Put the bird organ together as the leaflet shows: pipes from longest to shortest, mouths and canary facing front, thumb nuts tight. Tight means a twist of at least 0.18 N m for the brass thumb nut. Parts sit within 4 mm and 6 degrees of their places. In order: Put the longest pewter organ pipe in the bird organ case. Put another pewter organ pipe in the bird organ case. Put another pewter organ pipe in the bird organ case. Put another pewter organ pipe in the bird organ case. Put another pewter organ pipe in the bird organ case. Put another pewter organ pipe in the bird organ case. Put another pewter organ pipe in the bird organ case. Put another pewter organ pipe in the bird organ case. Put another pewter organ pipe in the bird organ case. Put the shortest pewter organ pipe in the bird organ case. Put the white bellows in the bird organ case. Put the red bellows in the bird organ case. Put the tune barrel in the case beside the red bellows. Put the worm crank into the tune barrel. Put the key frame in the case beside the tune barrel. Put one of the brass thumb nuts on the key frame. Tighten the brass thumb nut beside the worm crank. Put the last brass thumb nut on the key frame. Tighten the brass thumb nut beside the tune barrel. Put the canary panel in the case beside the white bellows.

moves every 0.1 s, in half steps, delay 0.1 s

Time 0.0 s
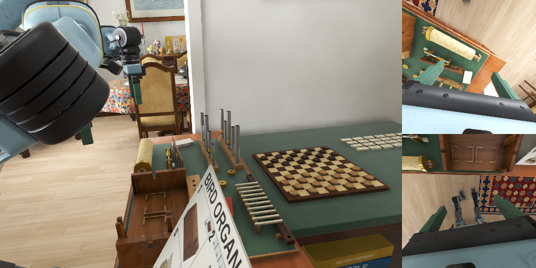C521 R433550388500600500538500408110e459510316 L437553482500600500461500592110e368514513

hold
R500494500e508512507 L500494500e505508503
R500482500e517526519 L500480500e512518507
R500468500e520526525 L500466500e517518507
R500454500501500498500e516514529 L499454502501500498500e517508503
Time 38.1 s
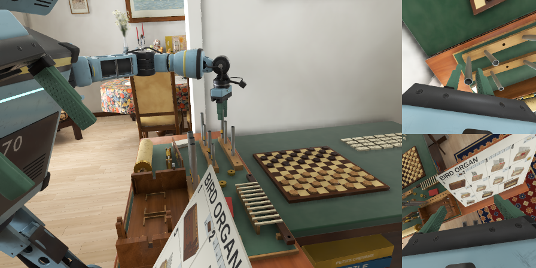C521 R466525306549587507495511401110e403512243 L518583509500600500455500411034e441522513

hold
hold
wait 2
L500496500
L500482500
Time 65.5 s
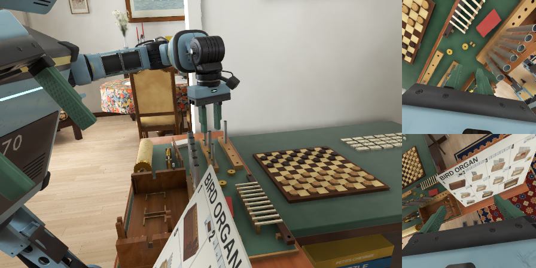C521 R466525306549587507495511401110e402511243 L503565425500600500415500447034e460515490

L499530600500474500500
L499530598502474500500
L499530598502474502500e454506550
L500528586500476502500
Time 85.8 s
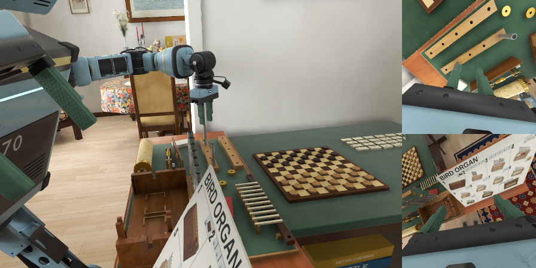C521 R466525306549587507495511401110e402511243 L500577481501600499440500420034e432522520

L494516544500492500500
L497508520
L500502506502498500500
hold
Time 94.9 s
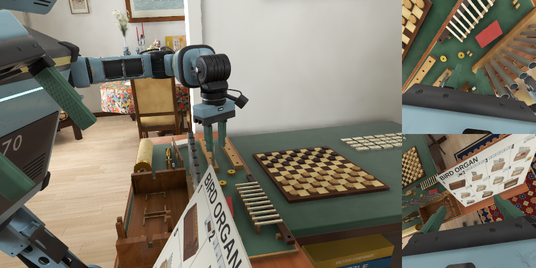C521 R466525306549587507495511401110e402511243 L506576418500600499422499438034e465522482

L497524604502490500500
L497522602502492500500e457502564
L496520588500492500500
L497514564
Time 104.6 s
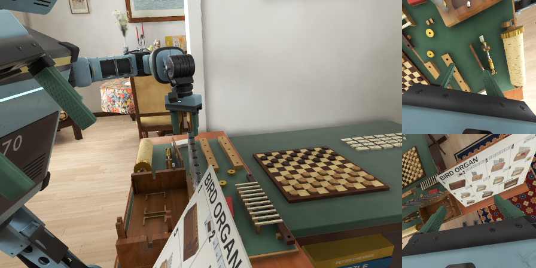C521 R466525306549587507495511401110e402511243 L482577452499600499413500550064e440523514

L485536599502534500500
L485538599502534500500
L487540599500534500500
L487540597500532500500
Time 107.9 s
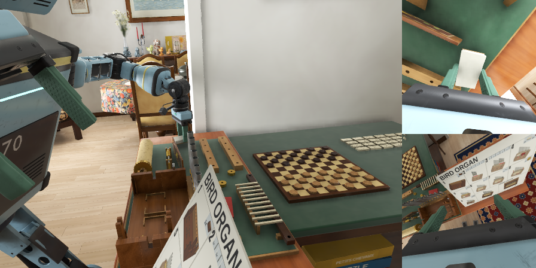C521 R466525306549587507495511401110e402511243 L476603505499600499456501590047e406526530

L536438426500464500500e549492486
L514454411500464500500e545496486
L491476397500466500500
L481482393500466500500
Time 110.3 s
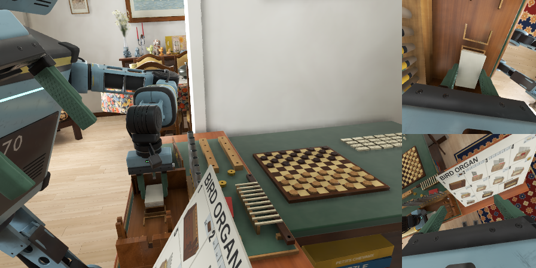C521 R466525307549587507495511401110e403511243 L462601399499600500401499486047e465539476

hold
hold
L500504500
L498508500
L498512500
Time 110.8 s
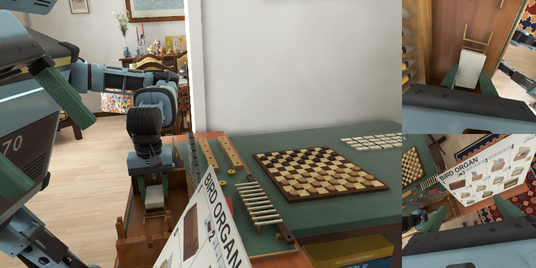C521 R466525306549587507495511401110e402511243 L463602399499600500401499486047e465540476

L498512500
L500510500
L500510500
L500512500
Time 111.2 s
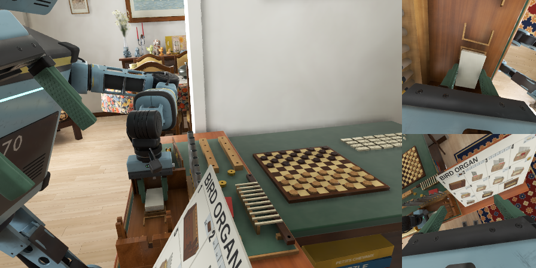C521 R466525306549587507495511401110e402511243 L462604399499600500401499486047e465541476

L500510500
hold
L500500500
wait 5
L500500500500500500517
hold
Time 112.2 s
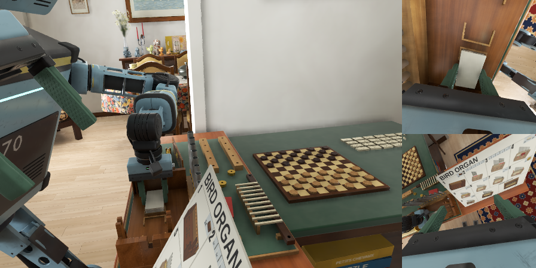C521 R466525306549587507495511401110e402511243 L462606399499600500401499486047e465542476

hold
hold
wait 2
L500496500
L500480500
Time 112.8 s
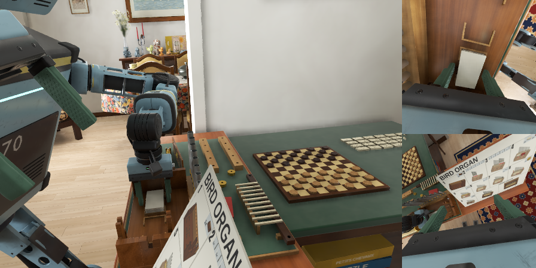C521 R466525306549587507495511401110e403511243 L462606399499600500401499486064e465542476

L502458500500498500500
L504432496500494500500
L508412490502488500529
L515404479506478500500
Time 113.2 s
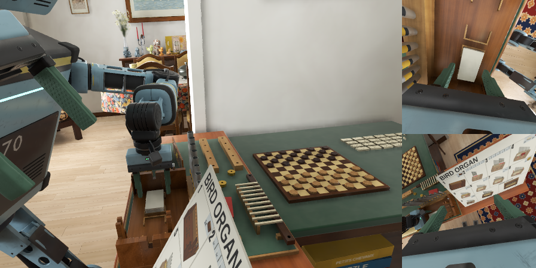C521 R466525306549587507495511401110e403511243 L463599399499600500401499485064e466538476

L522404469508466502500
L528408461508456504500e519444445
L534414456508450504500e517444443
L546424456508442504500e513444441
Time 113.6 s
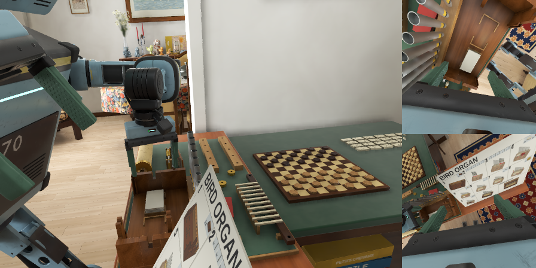C521 R466525306549587507495511401110e402511243 L467576392497600504408499461093e470526468

L558438463510438506500e507438446
L577462474510438508500e502452454
L591488488508438508500
L594512501506440508500
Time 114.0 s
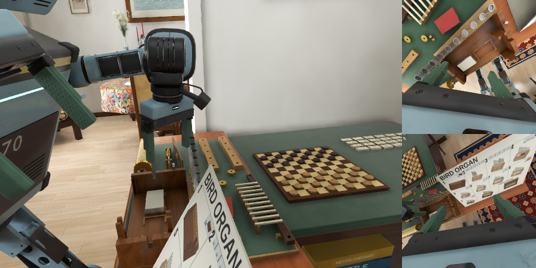C521 R465525306549587507495511401110e403511243 L480562384489599508435499424093e471514456

L592528510504442508500
L581548524504444510500
L566566533504446508500
L548584532502458506500
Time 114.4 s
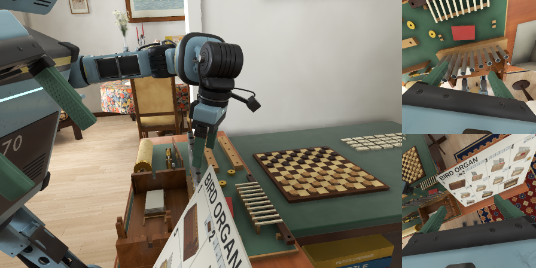C521 R466525306549587507495511401110e402511243 L499567386478597505474499403093e472518450

L531596524500472504500
L513602513500486502500
L504598504
L500576500500500498500
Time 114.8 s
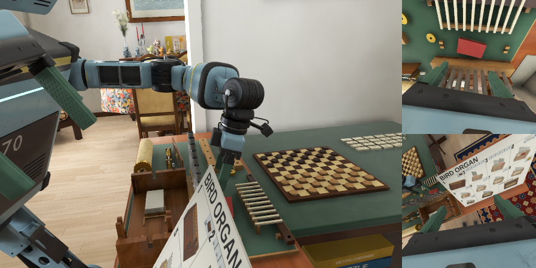C521 R466525307549587507495511401110e402511243 L507587391473596500498499400093e472529450

L500550500
L500522500
L500506500500500500500
L500500500
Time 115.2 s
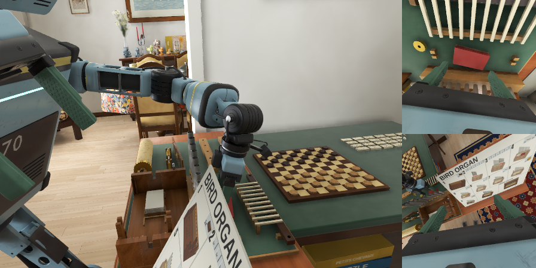C521 R466525306549587507495511401110e402511243 L507599391474596500498499400093e471535449

hold
L500502500
L500510500500502500500
L498520500500504500500
L498528500
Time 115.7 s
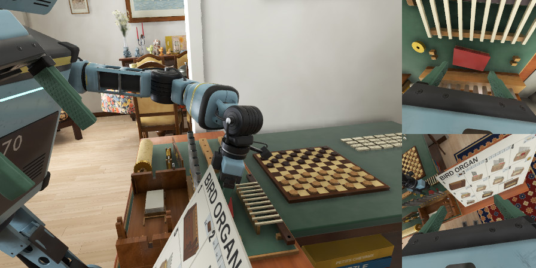C521 R466525306549587507495511401110e402511243 L506600391474596500497499400093e471535449

L498532502
L498532502
L500524500500500500460
L500512498500500500460
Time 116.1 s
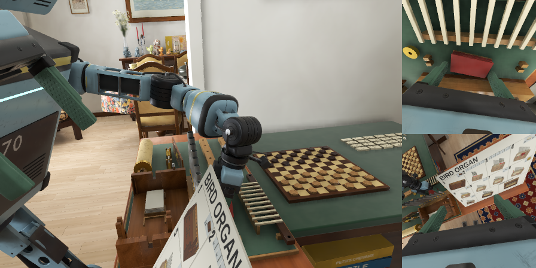C521 R466525306549587507495511401110e402511243 L506607391474596501496500400093e470538448

L500504500500500500460
L500500500500500500490
L500500500500500500490
L500500500500500500490
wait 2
L500496500
L500480500
L500456500
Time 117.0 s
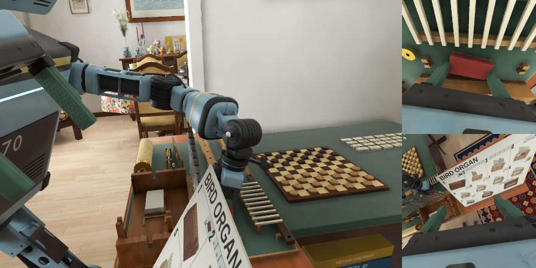C521 R466525306549587507495511401110e402511243 L506608391474596501496500400084e470539447

L500426500
L502402500
L502390500
L498388500500502500500
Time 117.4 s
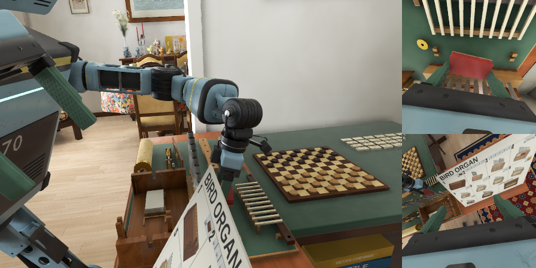C521 R466525306549587507495511401110e402511243 L506593391474597501496500400084e472531450

L494392500500514500500
L488402497500530500500
L480424495500550502500e499450486
L474448495502566502500e497450482
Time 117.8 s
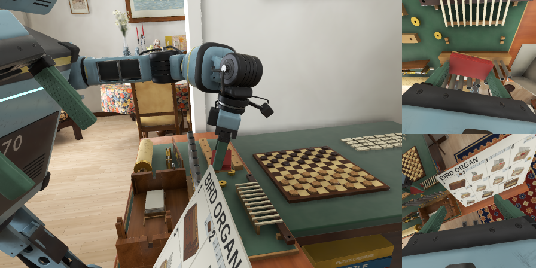C521 R466525306549587507495511401110e402511243 L505569391475597503485499401084e472520451

L470468493502572500500e495446484
L468478490500572500500e495454488
L467486488500572500500e494470494
L465492486500572500500e494470492
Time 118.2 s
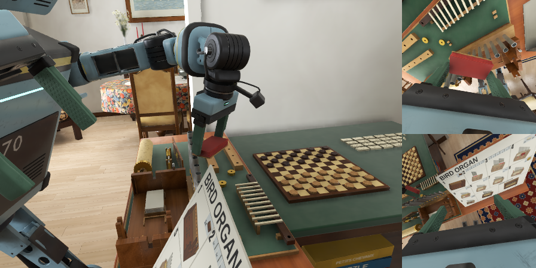C521 R466525306549587507495511401110e403511243 L499561389480597516437500422084e471509448

L465498484500572502500e494474492
L463502482500572502500e496484490
L463504480500572500500
L465502480498574500500
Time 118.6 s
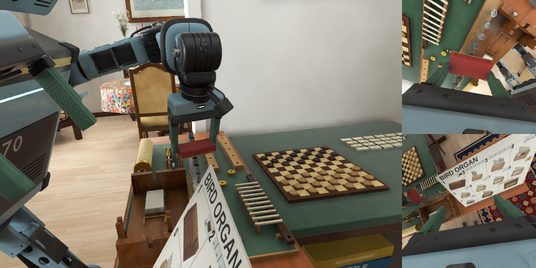C521 R466525306549587507495511401110e403512243 L492560387489596524408499460084e470504446

L465506480500574502500
L465508480500572502500
L465512480500572500500
L467516480500572500500
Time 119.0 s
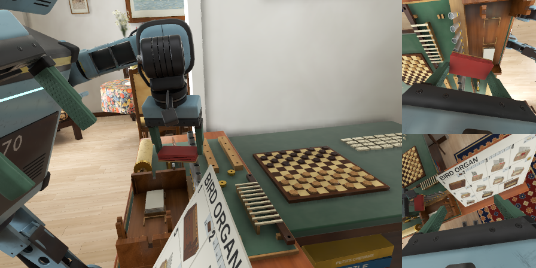C521 R466525306549587507495511401110e402511243 L483561382505597525402499522084e470503445

L469520480500572500500
L471524483498572500500
L471528483500572500500
L471534483500572502500e502510502
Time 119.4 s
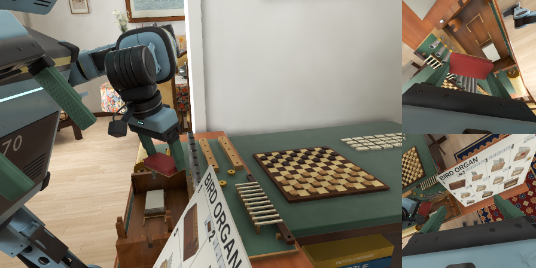C521 R466525306549587507495511401110e402511243 L476566378518597518429500570084e470505445

L471548481500572502500
L473560483500566500500
L481576489500546500500
L490586496498524500500
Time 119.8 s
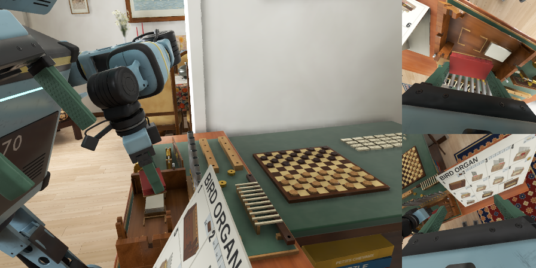C521 R465525306549587507495511401110e402511243 L470574374524597509469499595084e471509445

L494588498
L498580500500502500500
L500562500
L500542500
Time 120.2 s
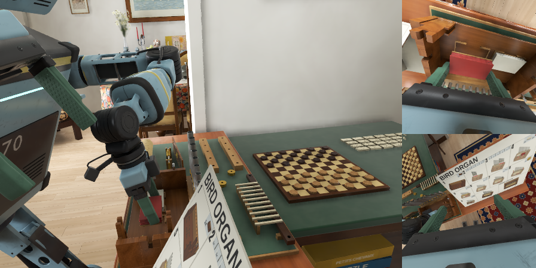C521 R466525306549587507495511401110e402511243 L468595373525597504485500599084e472520444

L498520500
L500506500
L500500500
hold
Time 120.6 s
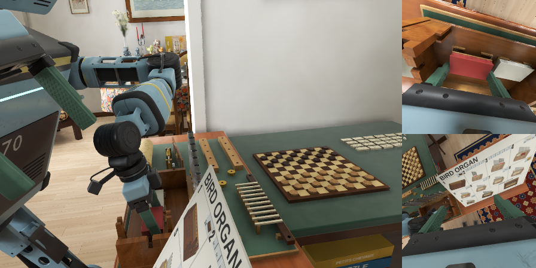C521 R466525306549587507495511401110e402511243 L468601373525597504485500599084e472524443

L500500500
L500504500
L500510500
L500512500
L500510500
L500510500
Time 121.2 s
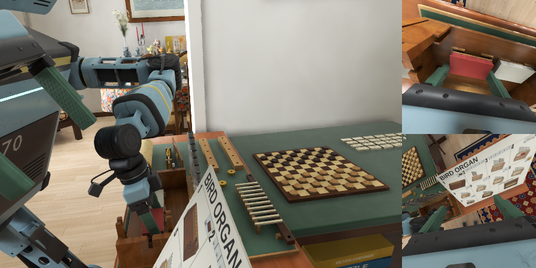C521 R466525306549587507495511401110e402511243 L468602373525597504485500599084e472525443

L500512500
L500512500
L500500500
hold
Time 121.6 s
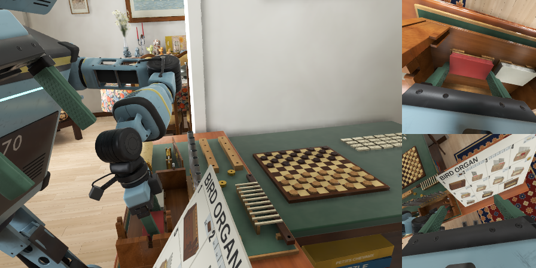C521 R465525306549587507495511401110e402511243 L468605373525597504485500599084e472526443

hold
hold
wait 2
L500500498
hold
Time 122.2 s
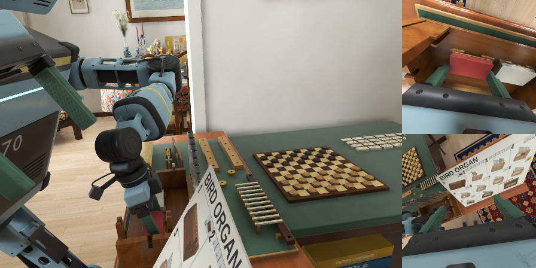C521 R466525306549587507495511401110e402511243 L468604373525597504485500599084e472526443

L502500498
L502500500
L502500502
L502500504
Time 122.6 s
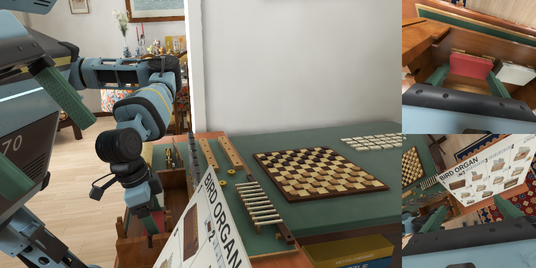C521 R466525306549587507495511401110e402511243 L468604373525597504485500599084e472526443

L498502504
hold
L496502500
hold
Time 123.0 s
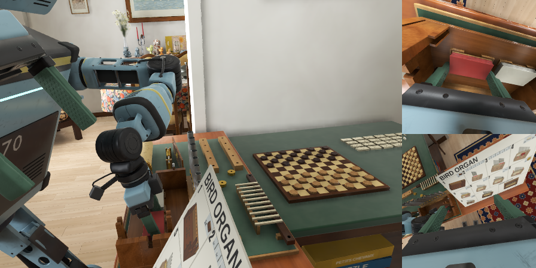C521 R466525306549587507495511401110e402511243 L468604373525597504485500599084e472526443

L498500498
hold
L500500498
hold
hold
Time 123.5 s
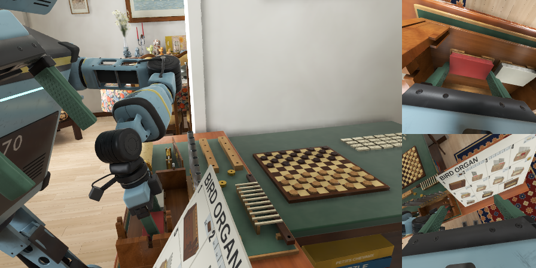C521 R466525306549587507495511401110e402511243 L468604373525597504485500599084e472526443

L500500500
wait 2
L500502502
L500504502
L500504502
L500502500
hold
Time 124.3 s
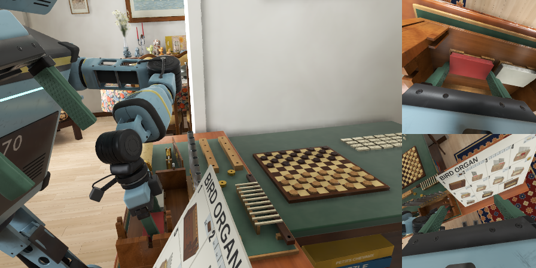C521 R466525306549587507495511401110e402511243 L468605373525597504485500599084e472527443

hold
L500500500500500500510
L500500500500502500509
hold
L500500500500500500500
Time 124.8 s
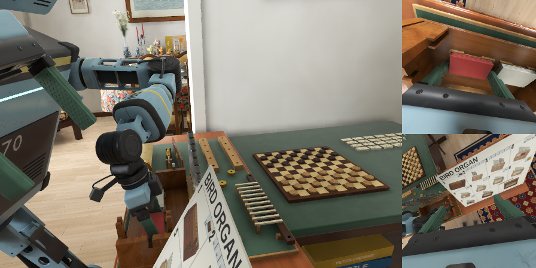C521 R466525306549587507495511401110e402511243 L468605373525597504486500599093e472527443

hold
hold
L500490500
L500472500
L495458520502490502477
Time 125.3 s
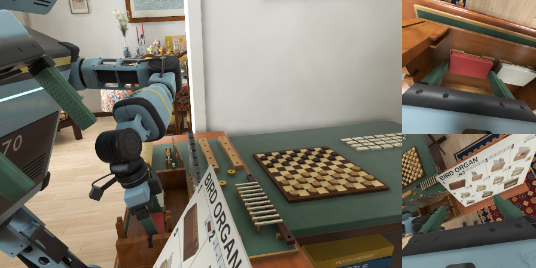C521 R466525306549587507495511401110e402511243 L468603373525597504486500599093e472526443

L485450551504472504500
L474452579504458508500
L470456591504452510500
L467464597504450510500
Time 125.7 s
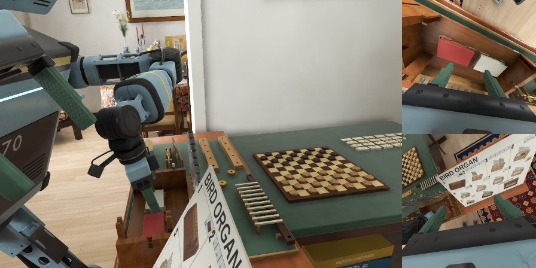C521 R466525306549587507495511401110e402511243 L464593386519598511464497593070e472521451

L467468601503448512500e486482585
L465476602503446512500e479484593
L467482603501446512500
L467490603501448514500
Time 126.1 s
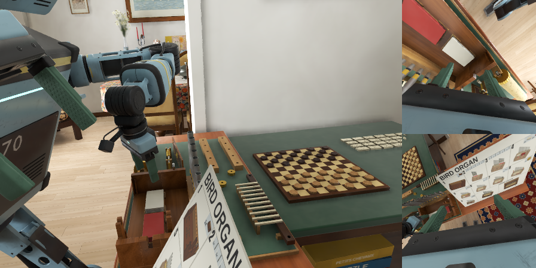C521 R466525306549587507495511401110e402511243 L457587407505598518432491572070e469517470

L467498603499448514500
L467504603497448512500
L469508601497448512500e420510616
L471512599497450512500e409506610
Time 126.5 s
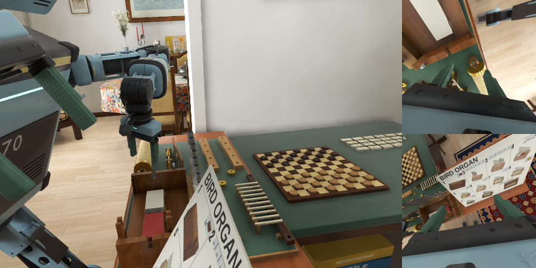C521 R466525306549587507495511401110e402511243 L451586430490598515410484541070e458519495

L473516597495450512500
L473520597493450512500
L473522597494452510500
L478520583496458508500
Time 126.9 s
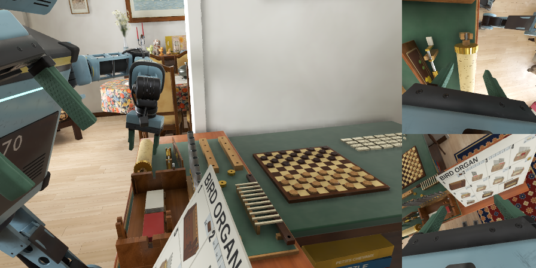C521 R466525306549587507495511401110e402511243 L445590451477597504403477505070e434522518

L485514559496468504500
L492508534498482502500
L497502514
L500500502
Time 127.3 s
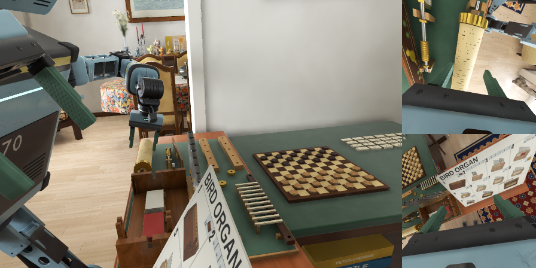C521 R465525306549587507495511401110e402511243 L442593462474597496404474486070e414524528

L500500500500500500500
hold
L500500500
L500508500
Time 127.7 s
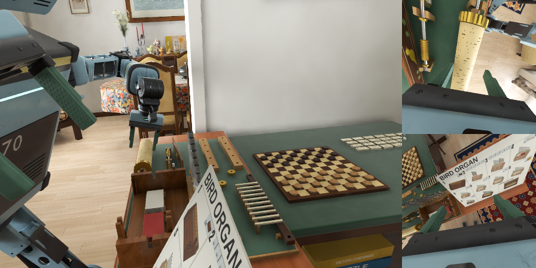C521 R466525306549587507495511401110e402511243 L442593463474597496404474486070e414524528

L498522502
L498536502
L500544500
L500546500
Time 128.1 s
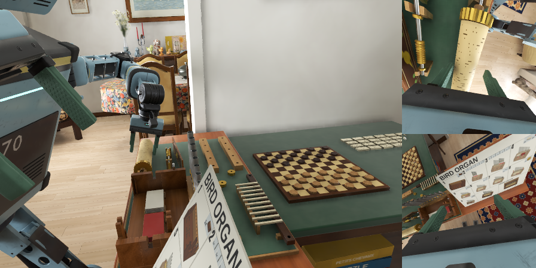C521 R466525306549587507495511401110e402511243 L442598463474596496404474486070e414525528

L500542500
L500528500
L500512500
hold
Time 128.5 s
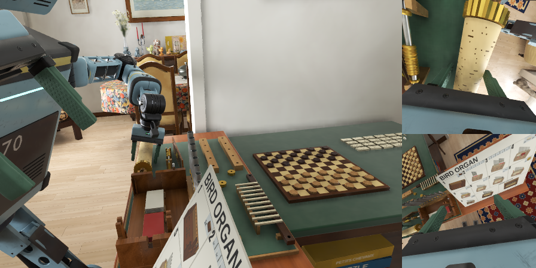C521 R466525306549587507495511401110e402511243 L442606463474596496404474486070e417527527

L500500500
L500500500500500500460
L500500500500500500460
L500500500500500500460
L500500500500500500460
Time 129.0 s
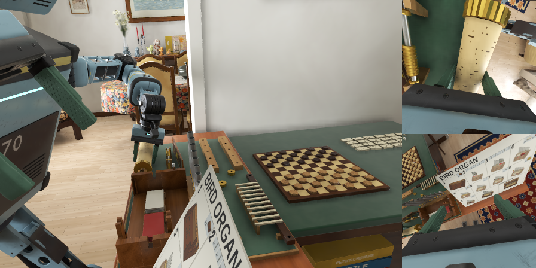C521 R466525306549587507495511401110e402511243 L442606463474596496404474486051e417527527

L500500500500500500490
L500500500500500500490
L500490500500500500490
L500474500
L500458500
L500448500
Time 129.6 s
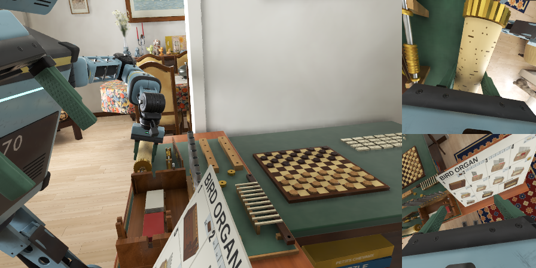C521 R466525306549587507495511401110e402511243 L442604463474597496404474486051e416527527

L505442484500500498500e506482498
L512440459500500496500e537482486
L519444431502500494500e569480475
L524454409500500492500e596478455
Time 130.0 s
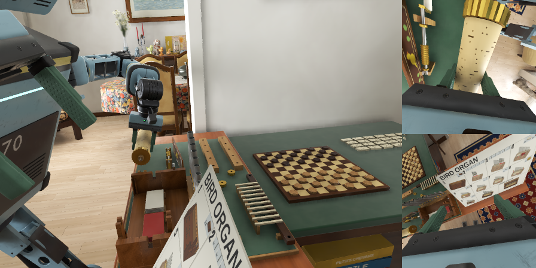C521 R465525307549587507495511401110e402511243 L442593460476597496404475486051e418523527

L527466399500500492500
L525476393500498492500
L525482391500498490500
L525488391500500490500e597484407
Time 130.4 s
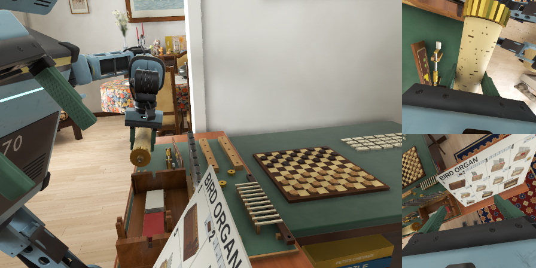C521 R466525306549587507495511401110e403511243 L448584438482598498403482485051e440519514

L527494391500500490500e587484400
L529496391500500490500e575490396
L533498391500500490500e565494391
L535502394500500490500e553496390
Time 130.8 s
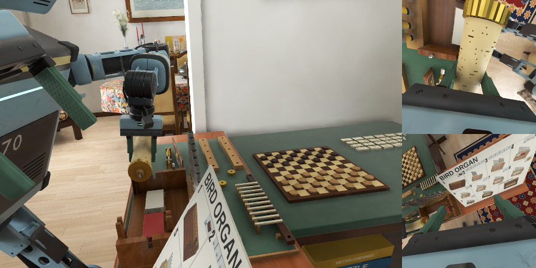C521 R466525306549587507495511401110e402511243 L454583414489599499402489485051e460517491

L537504396500498490500e541500390
L541502394500498490500e533500395
L537516408500500492500e523508403
L527534429500500492500e514518427
